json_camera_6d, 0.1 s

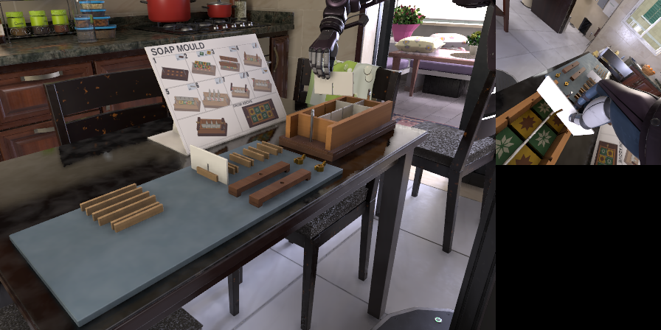R 217 -247 1053, 7 93 36, -58 33 -75, 0, tips 13 32 104, 17 46 105, 3 44 105, -11 41 102, -23 41 92. Base. Camera 1166, -1 -91 -42
{"arm": {"position": [0.217, -0.247, 1.053], "rotation": [0.812, 0.154, -0.564, -0.580, 0.328, -0.746], "gripper": 0.000, "thumb": [0.013, 0.032, 0.104], "index": [0.017, 0.046, 0.105], "middle": [0.003, 0.044, 0.105], "ring": [-0.011, 0.041, 0.102], "little": [-0.023, 0.041, 0.092]}, "base": [0.000, 0.000, 0.000]}

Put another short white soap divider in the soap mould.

{"arm": {"position": [0.251, -0.245, 1.077], "rotation": [0.812, 0.150, -0.565, -0.579, 0.331, -0.745], "gripper": 0.000, "thumb": [0.014, 0.039, 0.102], "index": [0.017, 0.043, 0.104], "middle": [0.003, 0.041, 0.104], "ring": [-0.010, 0.040, 0.102], "little": [-0.023, 0.041, 0.092]}, "base": [0.000, 0.000, 0.000]}
